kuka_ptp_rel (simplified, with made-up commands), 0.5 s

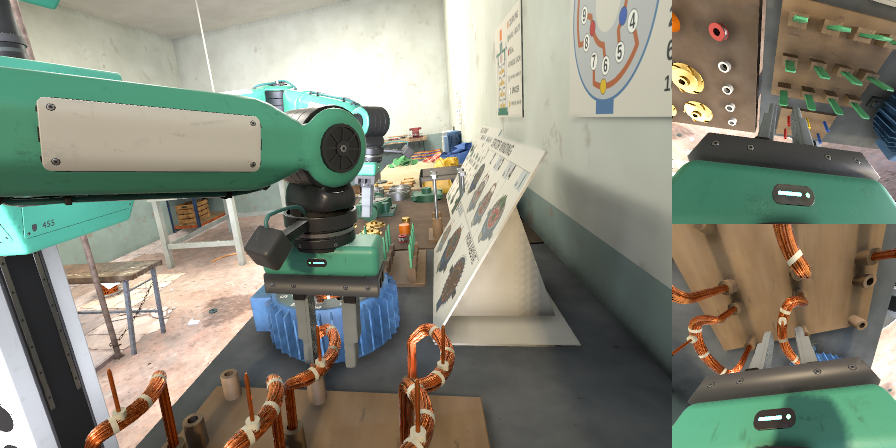R joints 87 40 -97 88 -89 83 -41, 637 -227 901, -6 0 -100, -100 1 6, 32. L joints 98 52 -111 93 100 -81 38, 594 339 923, -14 0 -99, -1 -100 1, 21. Torso joints 634. Base. Camera 749 -571 1122, -25 94 -23, 97 22 -13

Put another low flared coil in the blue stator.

R: PTP_REL {A1 -0.09, A2 -0.13, A3 -0.01, A4 -0.31, A5 0.01, A6 -0.01, A7 -0.21}
R: GRIP(0.3)
